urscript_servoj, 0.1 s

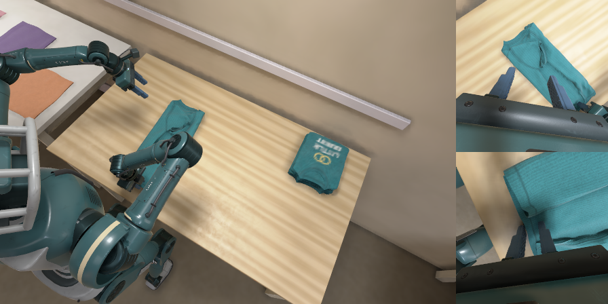R joints 100 4 -126 121 -103 57 25, 280 -8 814, 7 -1 -100, 100 7 7, 23. L joints 110 38 -103 90 -74 61 0, 562 111 1055, 30 -36 -88, -76 -64 0, 60. Torso joints 378. Base. Camera 110 -490 1844, 42 20 -89, 49 -87 3
servoj([1.7508, 0.0666, -2.1936, 2.1078, -1.8041, 0.9927, 0.4324]) # right
rq_move(201) # right
servoj([1.9196, 0.6616, -1.8022, 1.5703, -1.2973, 1.0691, 0.0062]) # left
rq_move(117) # left
set_torso([0.378])
set_base([0.000, 0.000, 0.0000])

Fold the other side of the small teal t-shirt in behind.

servoj([1.7515, 0.0708, -2.1935, 2.0963, -1.7957, 0.9903, 0.4144]) # right
rq_move(224) # right
